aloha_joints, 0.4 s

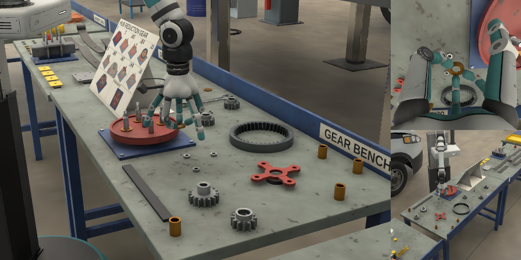R joints 16 54 94 0 32 -81, 594 -155 89, 0 0 -100, 42 91 0, 28, tips 0 -22 133, 90 -29 145, 13 18 133, -13 18 133, -89 -29 145. Torso joints 864. Base. Camera 855 -1417 584, -16 92 -37, 99 16 -2
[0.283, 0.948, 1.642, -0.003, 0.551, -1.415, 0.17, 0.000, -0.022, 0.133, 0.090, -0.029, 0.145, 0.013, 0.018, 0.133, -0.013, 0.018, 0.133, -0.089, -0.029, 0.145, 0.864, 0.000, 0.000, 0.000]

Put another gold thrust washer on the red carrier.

[0.271, 0.883, 1.745, -0.005, 0.512, -1.503, 0.08, 0.000, -0.016, 0.129, 0.090, -0.029, 0.145, 0.011, 0.013, 0.130, -0.009, 0.013, 0.130, -0.089, -0.029, 0.145, 0.864, 0.000, 0.000, 0.000]
